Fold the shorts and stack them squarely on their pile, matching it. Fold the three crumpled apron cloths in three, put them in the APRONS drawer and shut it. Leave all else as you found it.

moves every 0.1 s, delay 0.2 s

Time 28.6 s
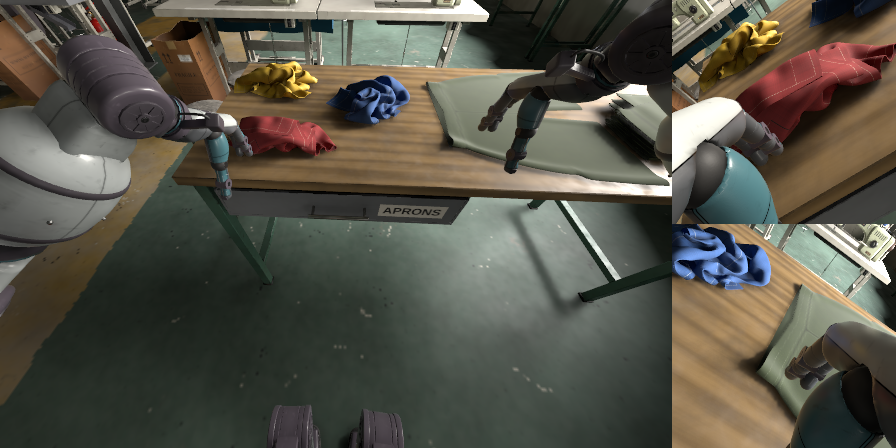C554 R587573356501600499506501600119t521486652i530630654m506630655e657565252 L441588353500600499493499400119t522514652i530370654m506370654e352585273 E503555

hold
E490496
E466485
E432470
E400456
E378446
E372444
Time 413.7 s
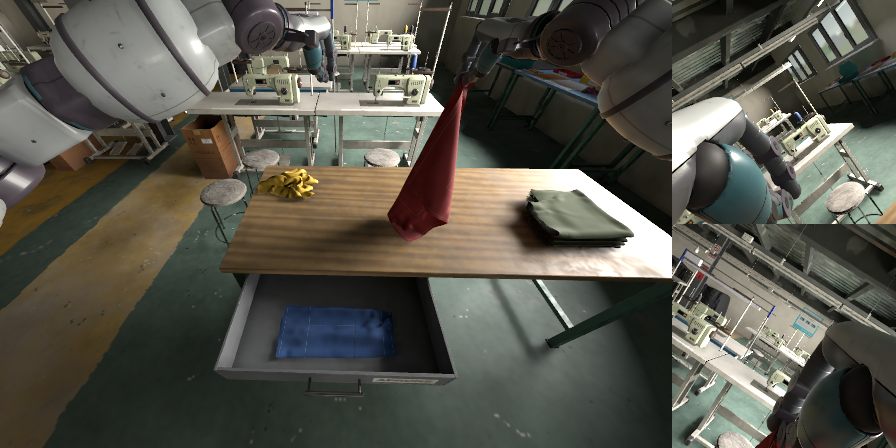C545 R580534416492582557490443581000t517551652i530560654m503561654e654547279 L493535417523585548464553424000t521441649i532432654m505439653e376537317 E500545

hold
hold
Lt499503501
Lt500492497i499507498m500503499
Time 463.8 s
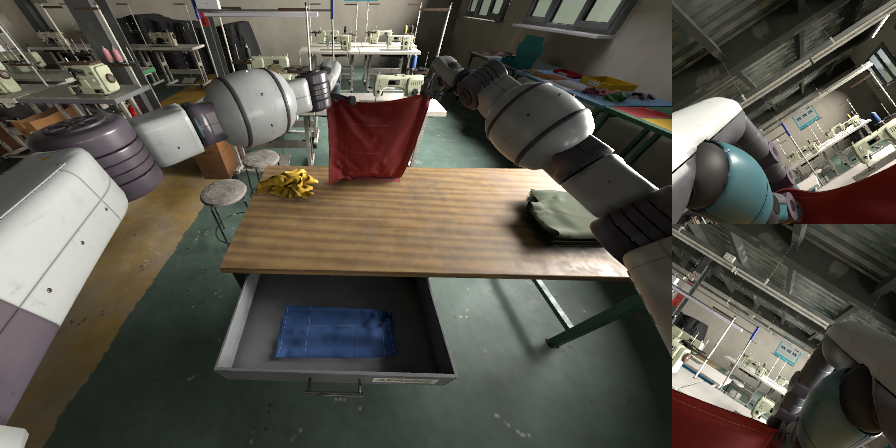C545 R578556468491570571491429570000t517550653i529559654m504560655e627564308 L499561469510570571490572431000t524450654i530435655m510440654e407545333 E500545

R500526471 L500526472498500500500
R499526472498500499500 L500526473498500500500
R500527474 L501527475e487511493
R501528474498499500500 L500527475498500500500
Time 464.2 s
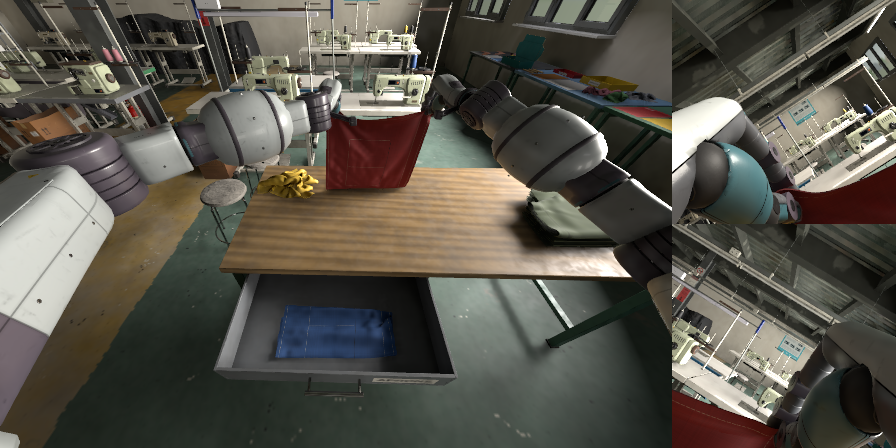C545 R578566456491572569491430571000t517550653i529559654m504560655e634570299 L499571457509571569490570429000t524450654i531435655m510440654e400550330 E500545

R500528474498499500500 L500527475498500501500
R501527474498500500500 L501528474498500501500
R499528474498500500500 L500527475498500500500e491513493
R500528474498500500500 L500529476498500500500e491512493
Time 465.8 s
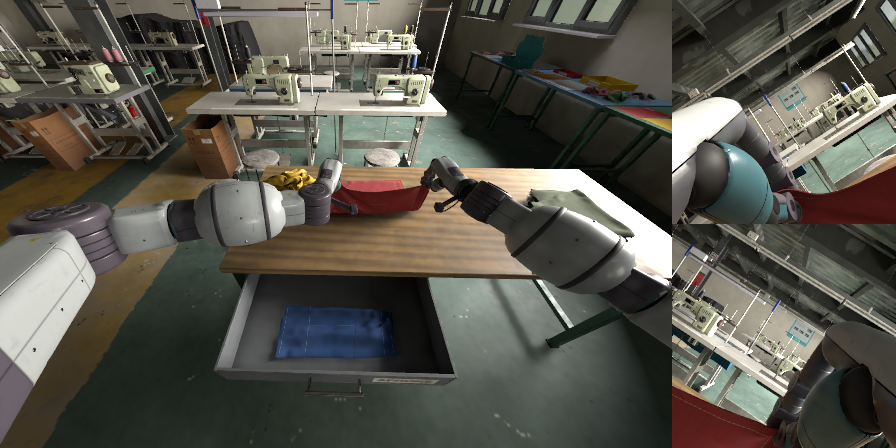C545 R578612412491576564490435576000t517550652i529559654m504560655e650591262 L499616414509576564489565425000t524450654i531435655m510440654e385575317 E500545

R500528474 L500527475e497517491
R500528474 L500527476e497517491
R500528474 L501527475e498517491
R500528474 L500527475e498516490
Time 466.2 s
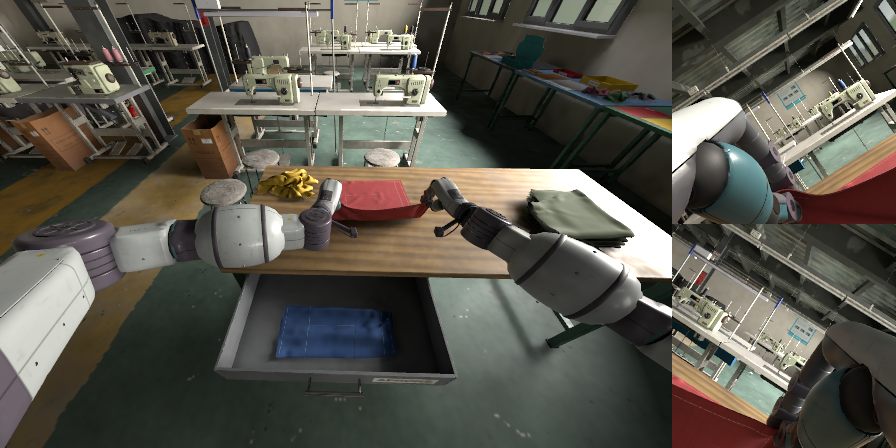C545 R578625400491576564490436576000t517550652i529559654m504560655e652597250 L499628403509576564489565425000t524450654i531435655m510440654e383583312 E500545

R500528474 L500528475e499516490
R500528474 L500527476e499516490
R500530473501500499500 L500528475501500500500e499518490
R500528474502500500500 L500527475502500500500e500519489
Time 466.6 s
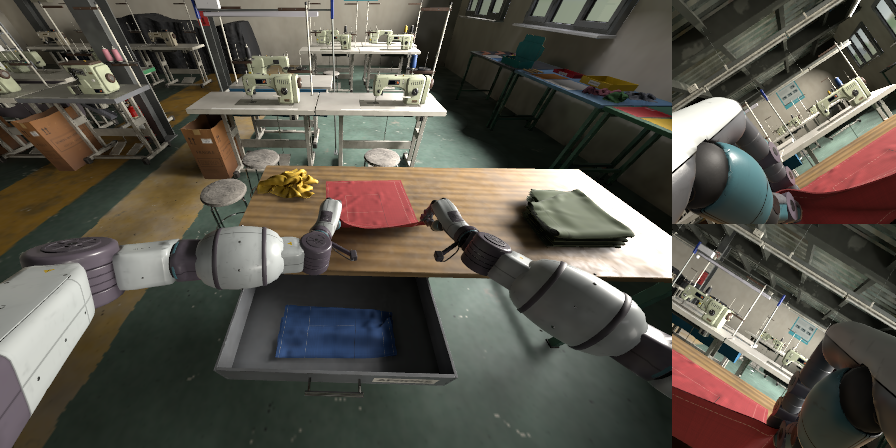C545 R578636389491576564490436576000t517550652i529559654m504560655e652602239 L499639392509576564489565425000t524450654i531435655m510440654e382590308 E500545

R500528474503500501500 L501527475503500500500e501520488
R500527474504500501500 L501526475504500500500e501520487
R499527476504500500500 L500525476504500499500e502519488
R500523479504500500500e479529465 L500522480504500499500e502516490
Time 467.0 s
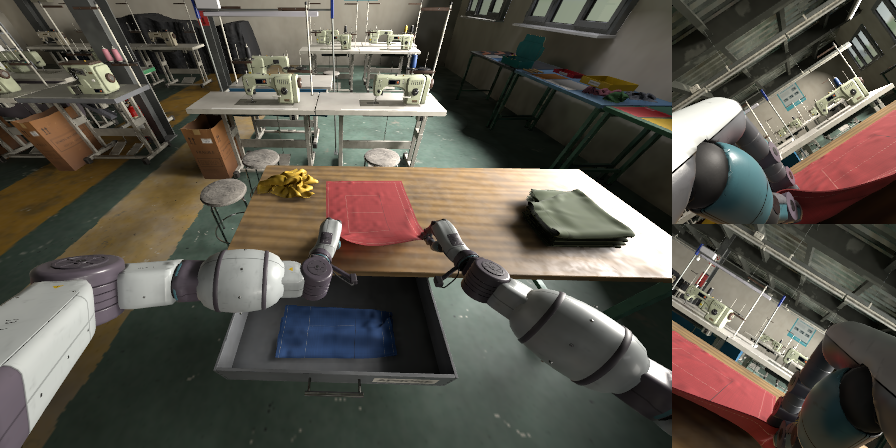C545 R578648378491574566490433574000t517550652i529559654m504560655e648610226 L499650382509574567489567427000t524450654i530435655m510440654e382598303 E500545

R501518484503500500500e480524471 L500516485503500500500
R500514488502500500500 L500513489502500500500
R500507494 L500507494
hold
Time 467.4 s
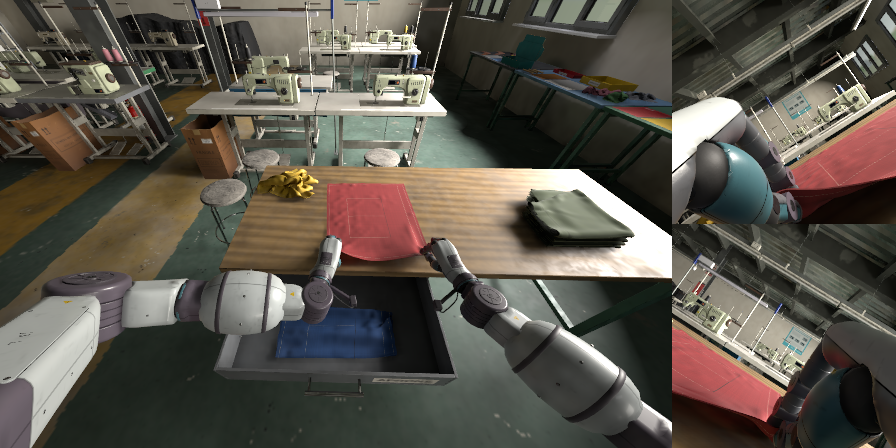C545 R578656371491571569490430571000t517550652i529559654m504560655e642618216 L499658375510571570490570430000t524450654i530435655m510440654e382602300 E500545

hold
hold
hold
hold
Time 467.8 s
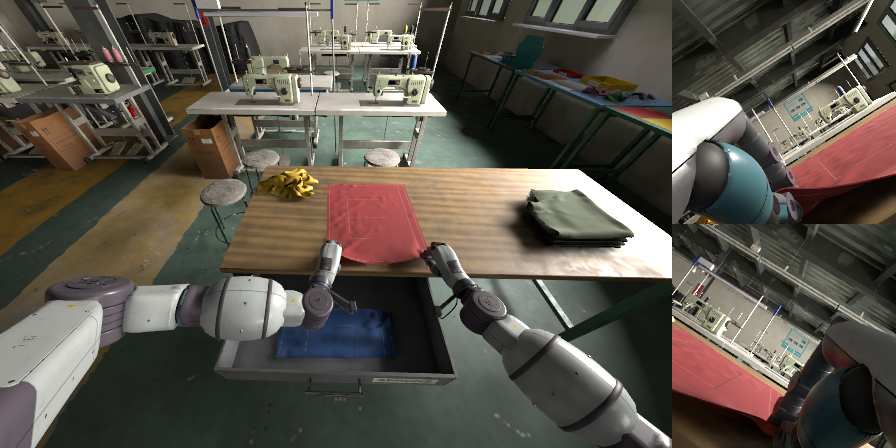C545 R578658369491571570490429570000t517550652i529559654m504560655e639621213 L499660373510570570490571430000t524450654i530435655m510440654e383604299 E500545

R500499500i499478489m503488493 L500499500
R500498499t507524490i499490495m502496496 L500498500t501472487i498516492m497506496
R500498499t505499498i500508500m501512500 L500498500t498498496i500493500m497490500
R500498499t505481501i501523502m501520501 L500498499t498519500i500481501m497477501
R500498499t505476501i501527500m502518500 L500498499t498522500i501480500m499479501
R500498498t503478502i501523500m502517500 L500498498t499521501i500483500m499482501
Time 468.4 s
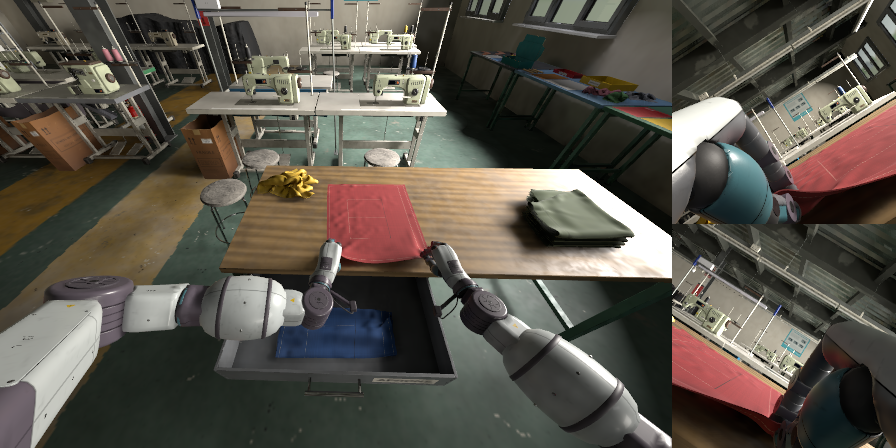C545 R578657369491571570490429570000t517551652i529562654m504565654e640620213 L499659373510570570490571430000t523450653i529433655m507439653e382603299 E500545

R500499494t500492500i500509499 L499499493t500508500i500493499
R501499488499501500500i500501500m500505500 L499499487499500500500
R502498483498502500500 L498499482498499500500m500499500
R502496483497502500500t500501500 L498497482497499501500e496499498
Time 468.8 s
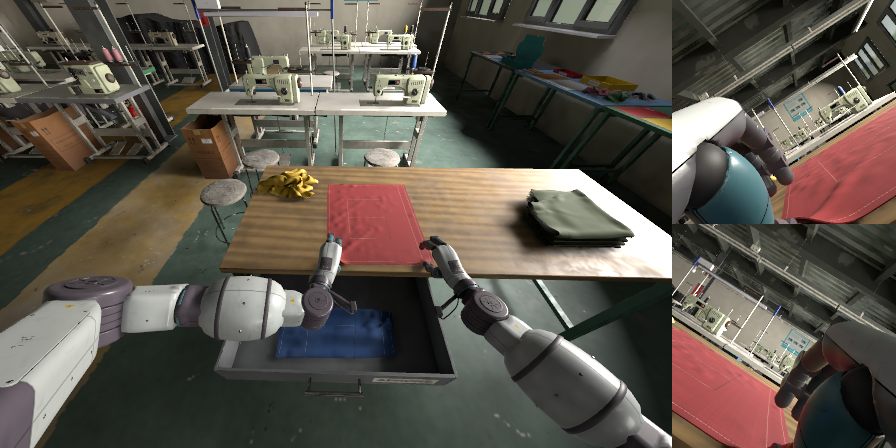C545 R578656368491571570490429570040t522527653i530589654m506587654e640620212 L499658372510570570490571430038t521472653i530412655m506414655e382603298 E500545

R502494488494501500500 L499494485494499501500e496495501
R502490496492501500500 L500489492491498501500e497491505
R502485502489502499500 L500483497489497501500e498488507
R501482502488502498500 L501480499488498501500e498485510
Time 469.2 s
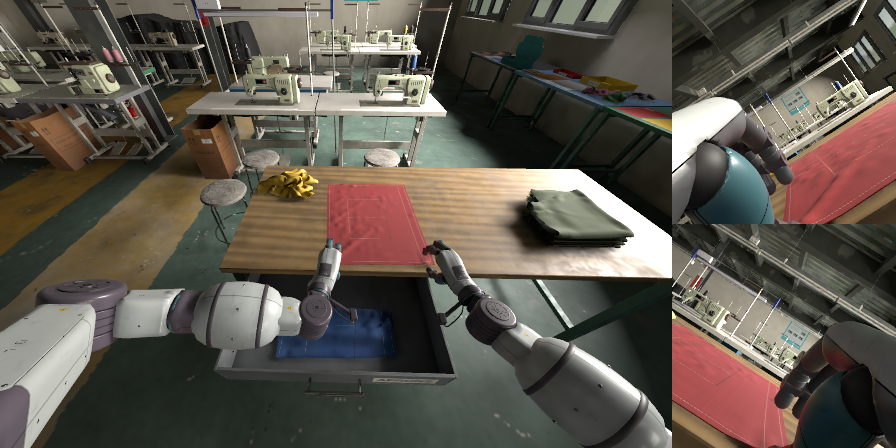C544 R578655361492574567492433573039t522528653i530587654m506588654e645614210 L498657365509574567490568427039t522472654i530413654m506413655e380603297 E500545

R501480502487502498500 L500479500488498501500
R501485502487502499500 L500483501488498502500
R501488507488502499500 L501488505488498502500
R501492513490501499500 L501491512489499501500
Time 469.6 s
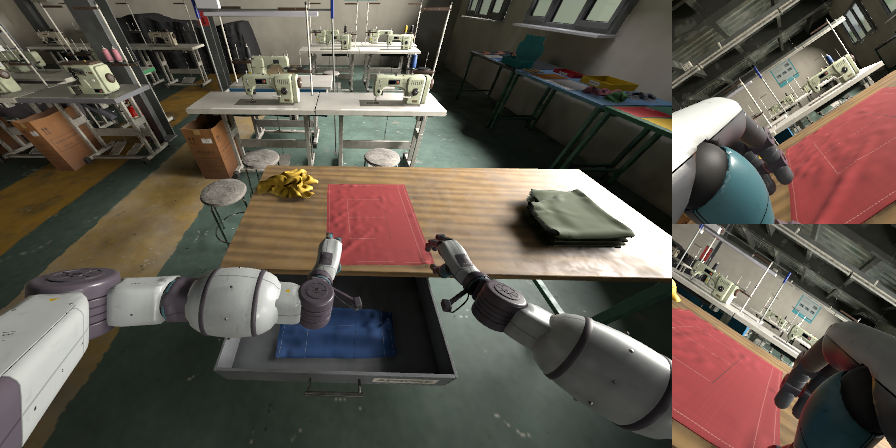C545 R579648361495585553493447585038t522529653i530587654m506588654e658594224 L498649363505585553492553416039t522472654i530412654m506413655e379597301 E500545

R501493521490501499500e500491530 L501494520490499500500e504485513
R500494527490501500500e497496533 L500494526491498500500e506484514
R500494532490501500500 L500494530491498501500e508485515
R500496533490501500500 L500496532490499501500e508486514
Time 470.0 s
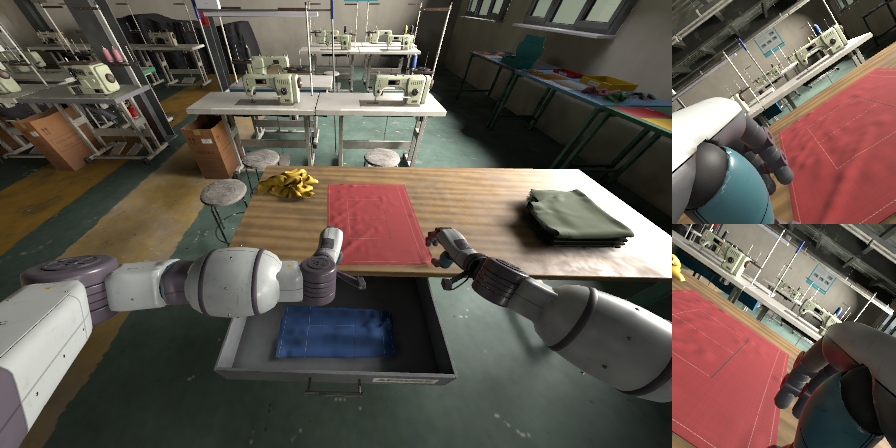C545 R579645366497591542495458591038t522529653i530587654m506588654e658591233 L498646367503591541493542409039t522472654i530412654m506413655e381593305 E500545

R500496534491502499500 L500495533490499500500e509486514
R500496534491502499500 L500496532491498500500e511487514
R499498531491501500500 L500498530491498500500e511489513
R500499529492501500500 L500500528491499500500e511490512
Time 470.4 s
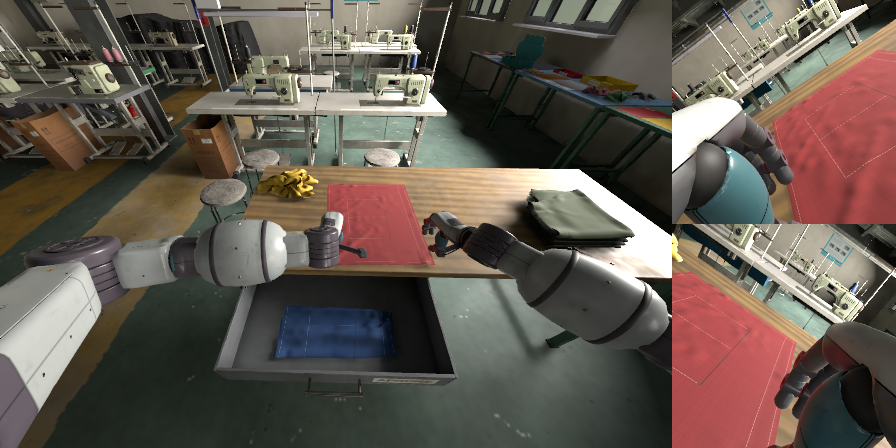C545 R580644380499596527497473596038t522529653i530587654m506588654e653594251 L499645381501596527495527404039t522472654i530412654m506413655e385586312 E500545

R500503527492501500500 L500502526492499500500e512492510
R500506525492502500500 L500505525492499500500e512494509
R500509525492502500500 L500508525493499500500e514496509
R500512524493501499500 L500512525493499500500e514498509
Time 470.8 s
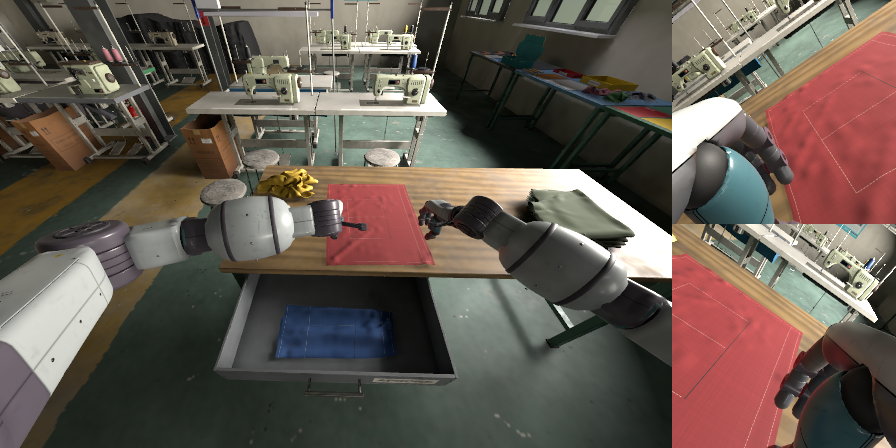C545 R580644390499599516498484599038t522529653i530587654m506588654e648595261 L499645391500599516497516401039t522472654i530412654m506413655e389583316 E500545

R500513522494501499500 L499513523493498500500
R500512519494501500500 L500512519494498500500
R499509515495501500500 L500509515496499500500
R499506510497501500500 L500506510497500500500
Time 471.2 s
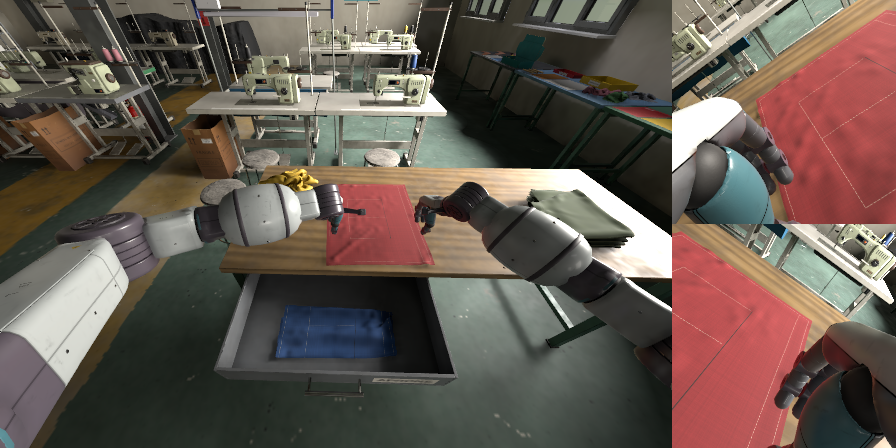C545 R580649400500600505500495600038t522529653i530587654m506588654e641598272 L499650400500600505498505400039t522472654i530412654m506413655e395582320 E500545

R500504505 L499503506
hold
L500500500
hold
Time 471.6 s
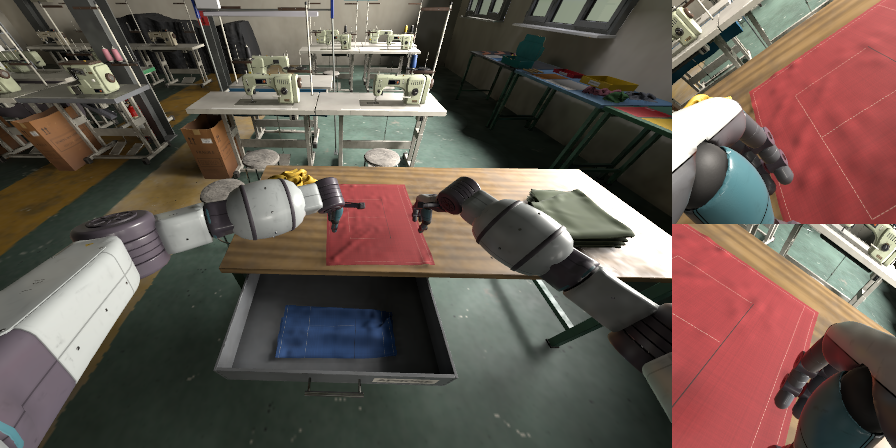C545 R580652404499600500501500600038t522529653i530587654m506588654e637599277 L499653405500600500499500400039t522472654i530412654m506413655e399582321 E500545

R500501500 L500502500
R498506500 L501507500
R497512499500500499500 L501512499
R496516499 L502515499
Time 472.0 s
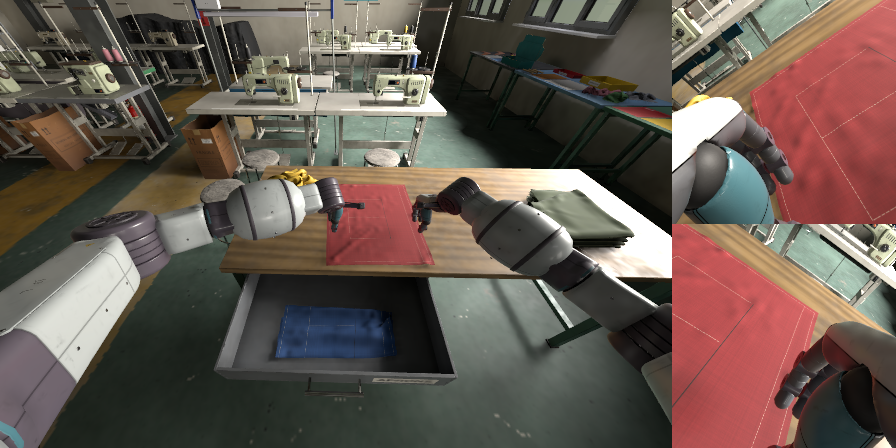C545 R580652404499600500501500600038t522529653i530587654m506588654e637599277 L499653405500600500499500400039t522472654i530412654m506413655e399582321 E500545

R497516500 L502515500
R498516500 L501515500
R499515500 L500515500
R500510500 L500511500
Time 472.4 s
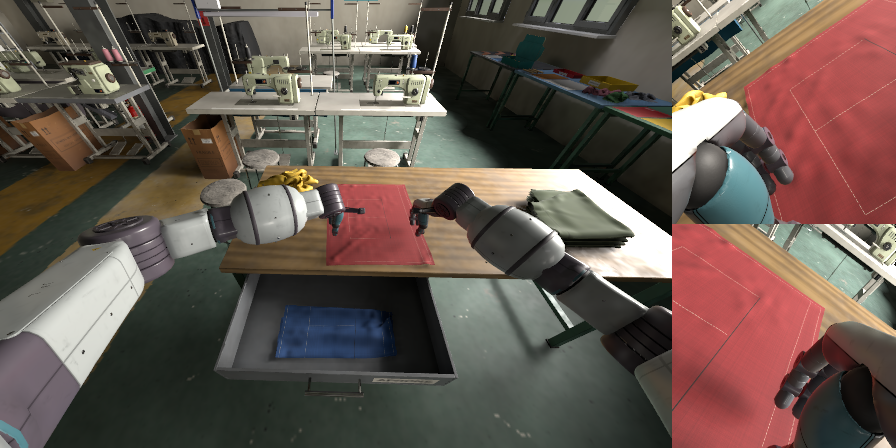C545 R579658404500600500501500600038t522529653i530587654m506588654e635601277 L499659405500600500499500400039t522472654i530412654m506413655e400585320 E500545

R500506500 L500506500
R500504500 L500503500
R500505499 L500503500
L500504500
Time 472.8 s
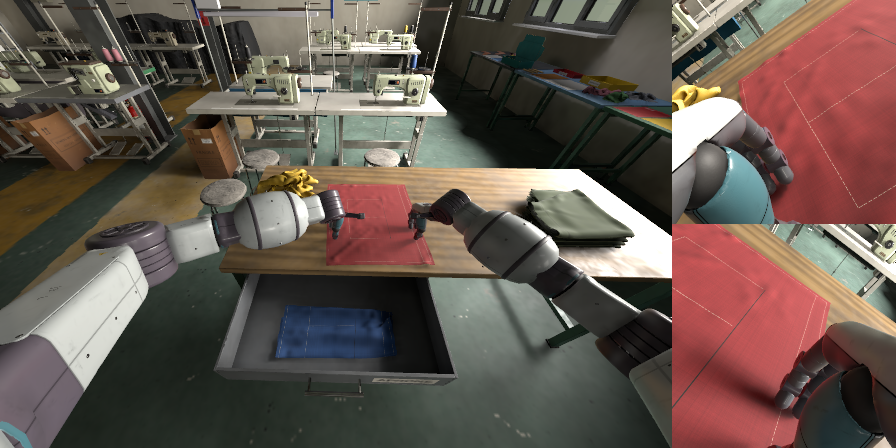C545 R578662404500600500501500600038t522529653i530587654m506587654e634603277 L499663405500600500499500400039t522472654i530412654m506413655e401588320 E500545

R500506500 L500505500
hold
R500505500
Rt500499501 L499504501t500501500
Ri500500501m500499501
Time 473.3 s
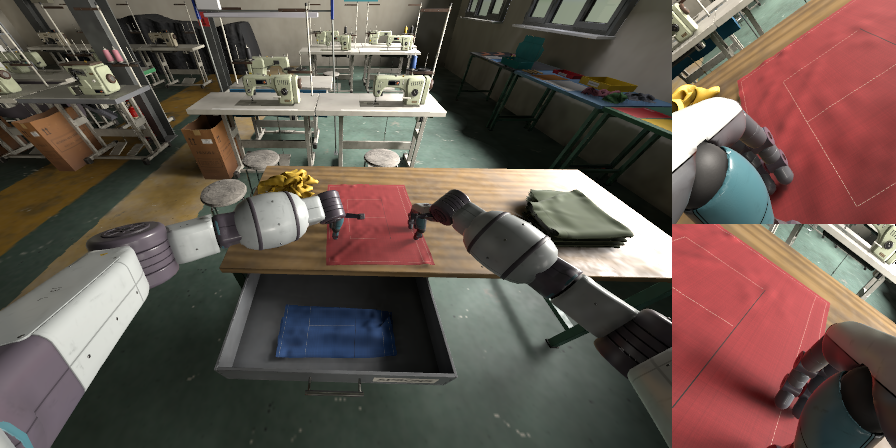C544 R578662405500600501501499600038t521529653i530587654m506588654e634603277 L500664405500600500499500400037t521471653i530412654m506413655e402588320 E500545

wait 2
Ri500501500
hold
Rt500502500i500497500m500497500 Lt500499500i500501500m500502500
Rt500506500i500494500m500494500 Lt500496500i500504500m500505500
R500505500i500494500 Lm500505500
Rt500507500i500493500m500494500 Lt500496500i500504500m500505500
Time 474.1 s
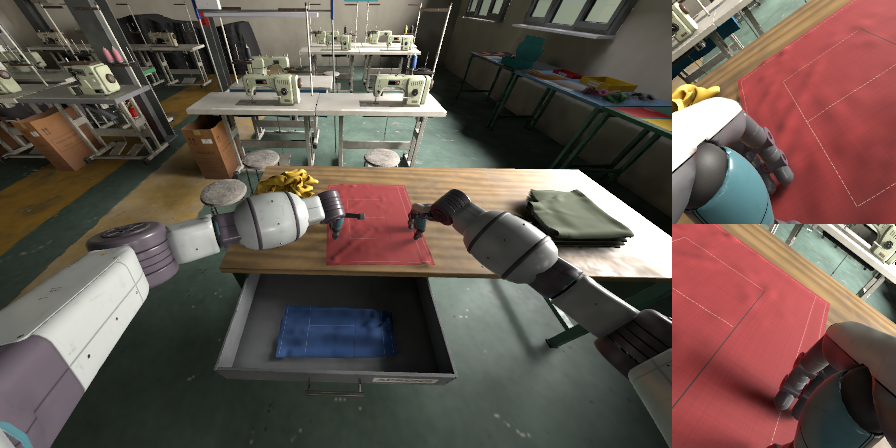C544 R578662405500600501501499600034t521530654i530585655m506584655e634603277 L500663405500600500499500400036t521470653i530414654m506415655e402588320 E500545

Rt500507500i500493500m500494500 Lt500496500i500504500m500505500
Rt500508499i500493499m500494499 Lt500496500i500504500m500505500
R501505501t500509499i500493500m500494500 Lt500496500i500504500m500506500
Rt500510499i500494500m500495500 L499505501t500495500i500504500m500506500
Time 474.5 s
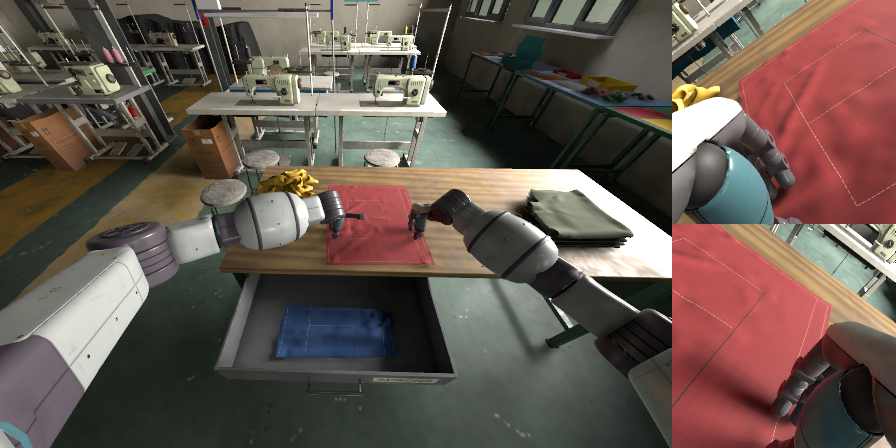C544 R578662404500600500501500600023t521533654i530576655m506577655e634603277 L500663405500600500499500400027t521467653i530419654m506421655e401588320 E500545

Ri500494500m500495500 Lt500495500i500504500m500506500
Rt500507500i500493500m500494500 Lt500495500i500505500m500506500
Rt500506500i500493500m500495500 Lt501494500i500505500m500506500
Rt500507499i500492499m500495500 L499504502t501494500i500505500m500506500
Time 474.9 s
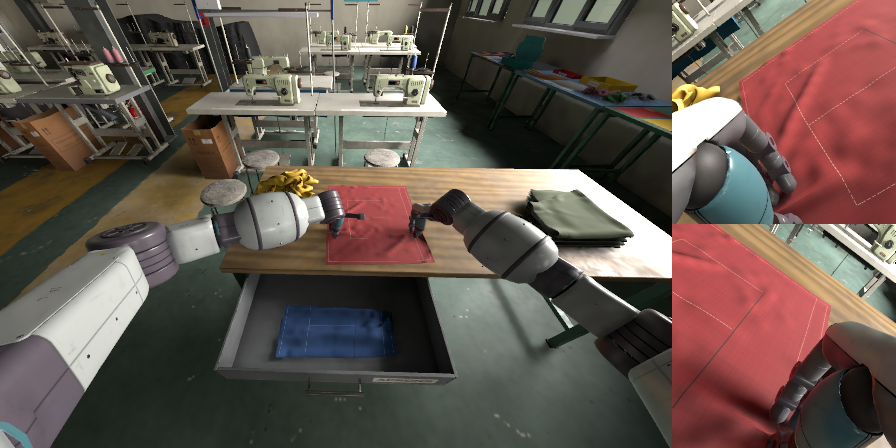C544 R578662405500600500501500600008t521541654i530569655m506570655e634603277 L500663405500600500499500400017t521464653i530424655m506428655e401588320 E500545

Rt500507499i500493498m500494499 Lt501494499i500505500m500506499
Rt500507500m500494500 Lt500493499i500505500m500506499
R500505501t500507499m500495499 L500505501t500494500i500505500m500506500
Rt501510497i499494498m500497499 Li500505500m500504500
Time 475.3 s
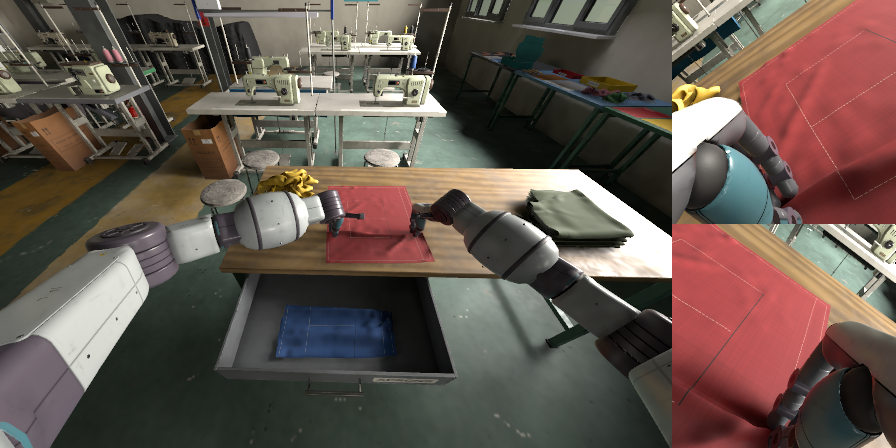C544 R578662404500600500501500600000t521545654i530562655m506565655e634603277 L500663405500600500499500400006t521459653i530430655m506435655e401588320 E500545

Rt503525491i499485494m501492496 Lt500495500i500506500
Rt505536484i498477490m501489494 Lt501494500i500506500
Rt505537482i498476488m501489494 Lt501497499i500503499
Lt502483494i499511495m500506497
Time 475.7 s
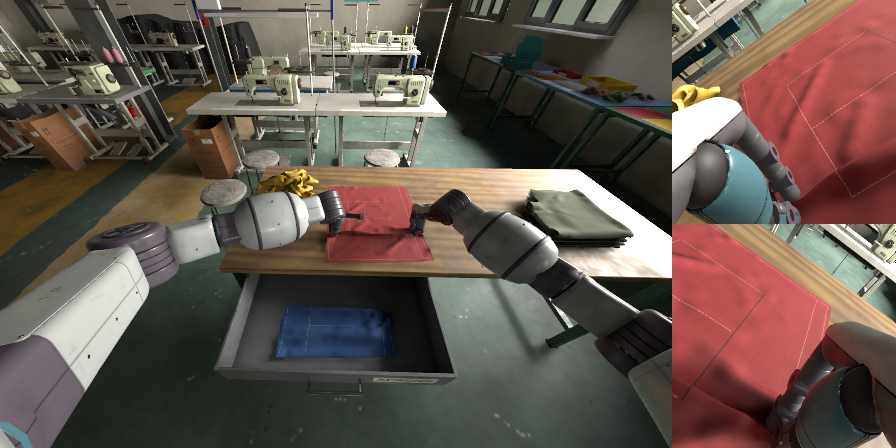C544 R578662404500600500501500600000t521551653i531560654m506560653e634603277 L500663405500600500499500400000t521455654i530435655m506439655e401588320 E500545

R501505501 Lt504469487i499519491m501510494
L499504500t506458481i499524488m501512493
hold
L498505501t507459482
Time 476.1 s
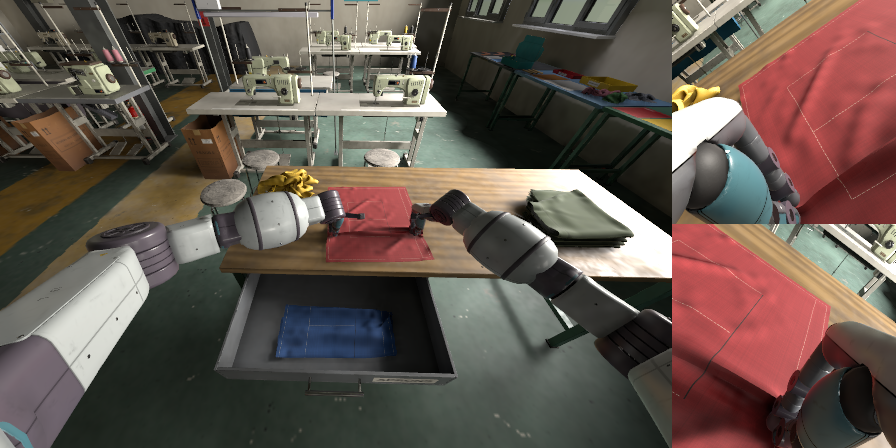C544 R578662404500600500501500600000t519552652i530560654m505558652e634603277 L500663405500600500499500400000t519455654i527439654m506441654e402588320 E500545

Lt506462482
L500505500
hold
R501506501
hold
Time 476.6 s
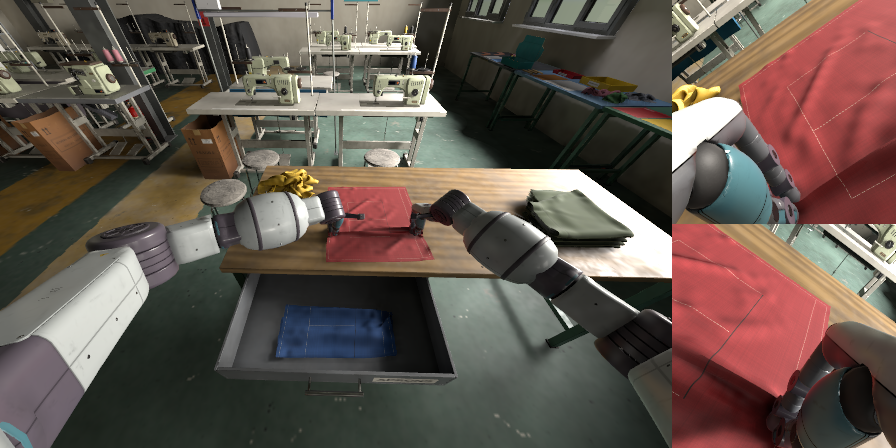C544 R578662405500600500501500600000t519552652i530560654m505558652e634604277 L500664405500600500499500400000t520451653i529437655m504441653e402588320 E500545

hold
R501505501
hold
L499506501
hold
L499505501
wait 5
R501501500 L500500500
R501495499501500500500 L500494499501499500500
R501484499503500500500 L500484498503499500500
R500475497504499500500 L498477497504500500500
R499471496504499500500 L499472496504500500500e491489501
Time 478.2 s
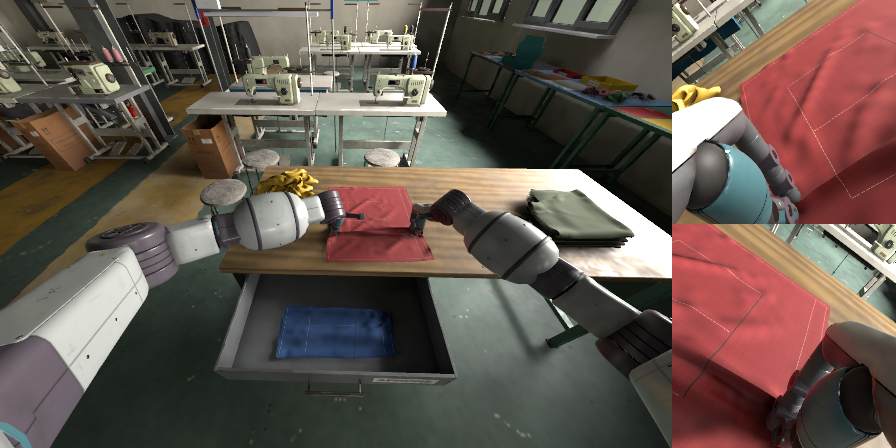C545 R578661404500600501501499600000t519553652i530561654m505558652e635603276 L500662404500600501500501400000t520451653i529436655m504441654e401588319 E500545

R500474496504500500500 L499474496504500500500e493488501
R500480498503500500500 L500480498503500500500e494492501
R501487500502500500500 L500487499502500500500e497495500
R500495500t502498501i500504500m500506502
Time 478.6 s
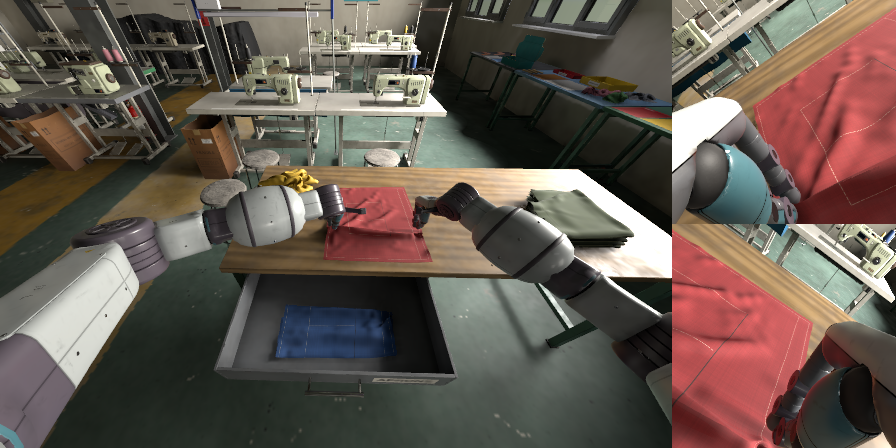C544 R578651403500600507500493600000t519553652i530561654m505558652e638600274 L499652404500600507500507400000t519451653i529437655m503440654e398585320 E500545

L501497500
Rt503505499i499498499m501503501
Rt504519493i499487495m501496498 L500501500
Rt503515494i499488495m501496498
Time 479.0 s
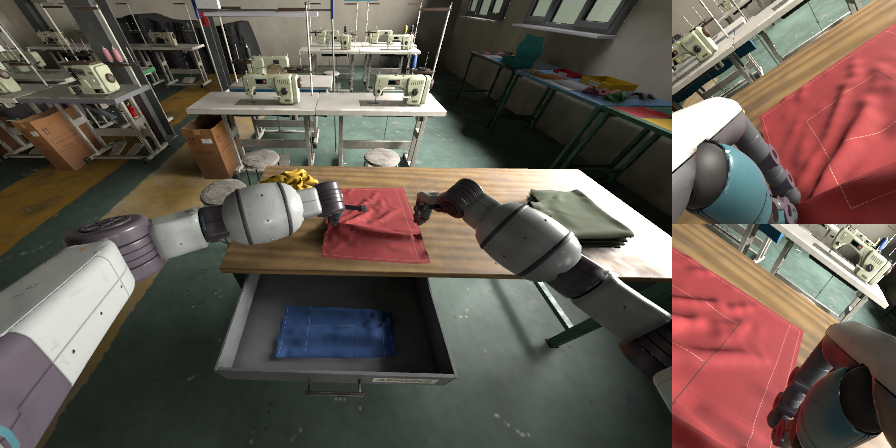C545 R578647403500600509500491600000t520552653i530564655m505561653e639599274 L499648404500600509500509400000t519451653i529437655m503440654e396583320 E500545

Rt502506498i500495498m500499500
Rt501502499i500498499m500501500
R500502500t501499500i500500499m499502501
Ri500500499m499501500
Rt501500499i500499500
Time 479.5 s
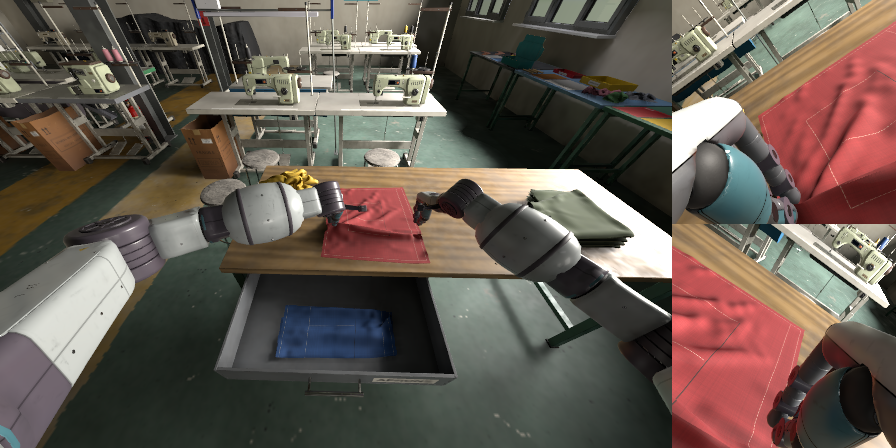C545 R578647403500600509500491600000t520553652i531564655m506563654e639599274 L499648404500600509500509400000t519451653i529437655m503440654e396583320 E500545

hold
hold
R500502499499500500500t501498500i500501500m500502500
R499504498498500500500t501487502i500513502m500510501
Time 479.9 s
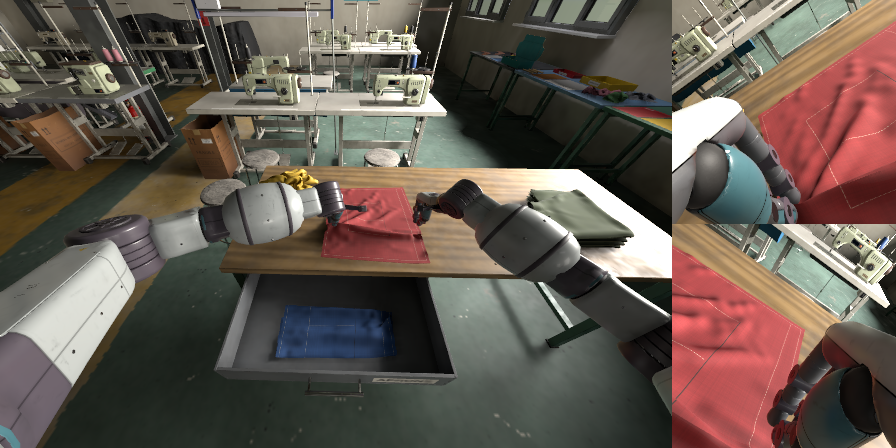C545 R578647403500600509500491600000t520551652i531565655m505563654e639600274 L499649404500600509500509400000t519451653i529437655m503440654e396583320 E500545

R499505499498500500500t501475501i501528502m501524501
R498504499498500500500t500474501i499526500m501520500
R499504499498500500500i499517498m501516499
R499504498498500500500t500492500m500510500
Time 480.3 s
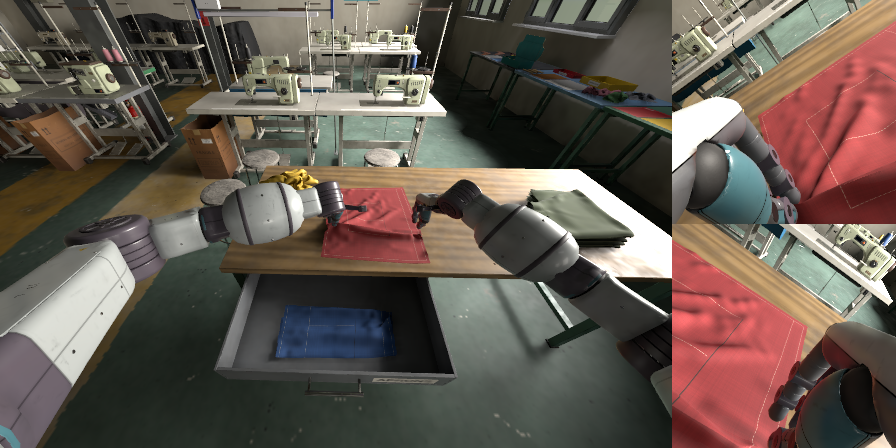C545 R578649403500600507500493600016t521539653i531578657m505574655e639600274 L499649404500600509500509400000t519451653i529437655m503440654e396583320 E500545

R499505498498500500500t501498500i500502499
R498505499498500500500t501500500i500499500
R498505499498500500500m500501500
R499504499498501500500
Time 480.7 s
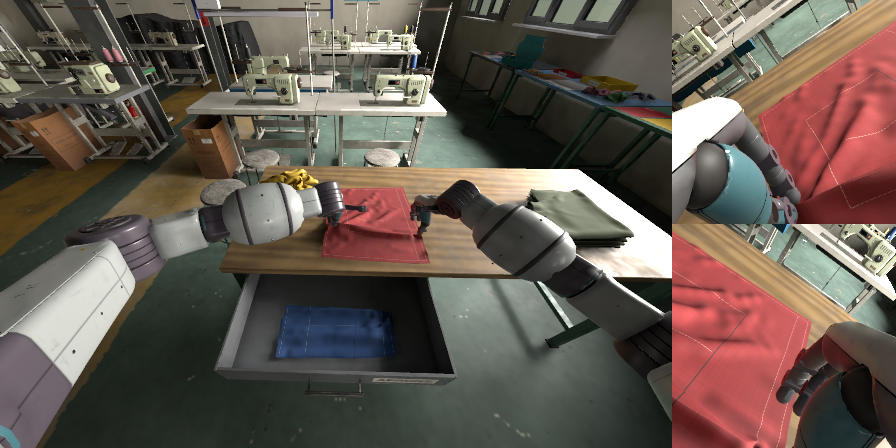C545 R578650402500600504500496600051t521522653i530594655m506592655e638600275 L499649404500600509500509400000t519451653i529437655m503440654e396583320 E500545

R499504499498501500500
R499504499498500500500
R499503499
hold
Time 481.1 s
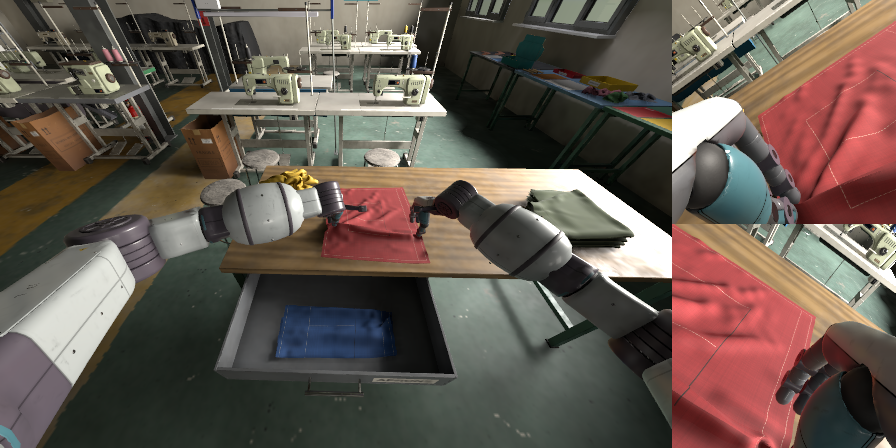C545 R577652401500600501501499600050t521522653i530593655m506593655e637601276 L499649403500600509500509400000t519451653i529437655m503440654e396584320 E500545

hold
R500501500
R500506500
R499512500
R499515500
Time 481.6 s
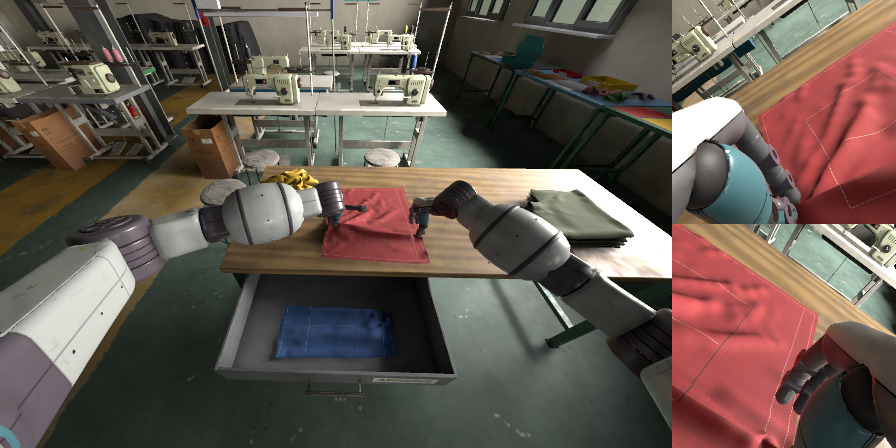C545 R577653401500600500501500600050t521522653i530593655m506593655e637601276 L499649404500600509500509400000t519451653i529437655m503440654e396584320 E500545

R500515500
R500515501
R500514500
R500510500
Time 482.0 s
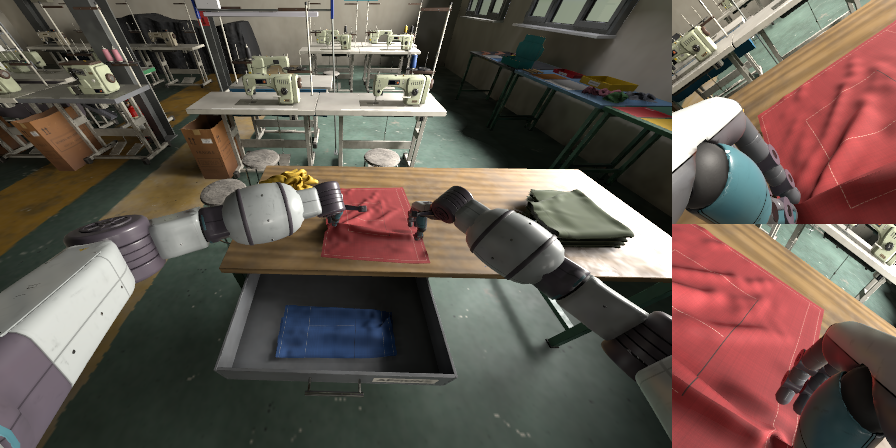C545 R577658401500600500501500600050t521522653i530593655m506593655e636603275 L499649403500600509500509400000t519451653i529437655m503440654e396584319 E500545

R500507500
R500505500
R500506499
hold
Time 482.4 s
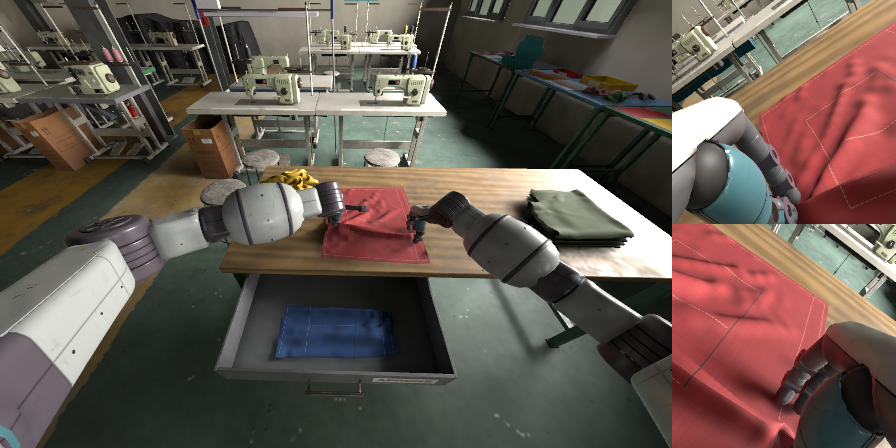C545 R577662401500600500501500600050t521522653i530593655m506593654e635604275 L499649404500600509500509400000t519451653i529437655m503440654e396583320 E500545

R500505500i499501500
hold
hold
R500505499m500501501
Rt501501500
Rm500502501
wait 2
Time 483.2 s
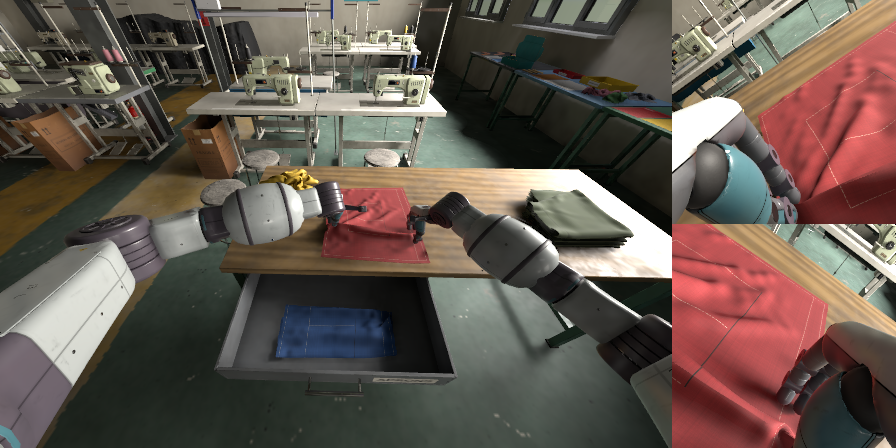C545 R577662402500600501501499600050t521523653i529593655m506593654e635605275 L499649404500600509500509400000t519451653i529437655m503440654e397584320 E500545

Rt501504500i501496500m500497500
R500504500t500505500i501495500m500495500
Ri500494500
R500505500t500505500i500494500m500495500
Rt500504500i500494500m500495500
Rt500504500i500494500m500495500
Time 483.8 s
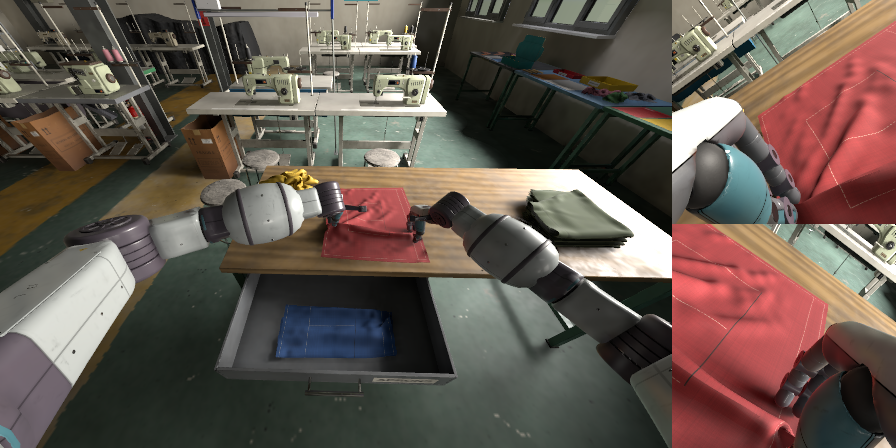C545 R577662402500600500501500600042t521526653i530589655m506588654e635605275 L499649404500600509500509400000t519451653i529437655m503440654e397584320 E500545

Rt501505500i500494500m500495500
Rt501505500i500493500m500495500
Rt500505500i500492499m500495500
Rt500505500i500492499m500495500
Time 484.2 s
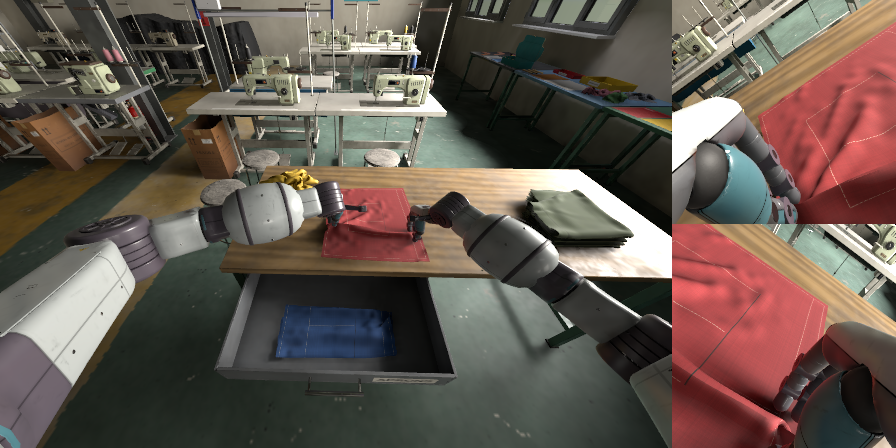C545 R576662402500600501501499600033t521530653i530584655m506582654e634605275 L499649404500600509500509400000t519451653i529437655m503440654e397584320 E500545

Rt500505500i500492499m500495500
Rt500505500i500495500m500495500
R501504500t500506500i500495500m500495500
Rt500507499i500495500m500495500
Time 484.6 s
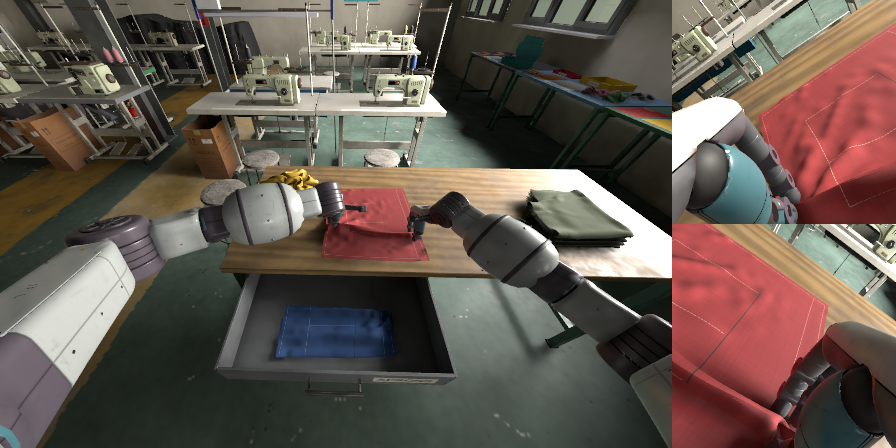C544 R576662402500600500501500600021t521534654i530575655m506576654e635605275 L499649404500600509500509400000t519451653i529437655m503440654e397584320 E500545

Rt500507499i500495500m500495500
R500505500t500507500i500494500m500495500
Rt500505500i500494500m500495500
Rt500505500i500494500m500495500
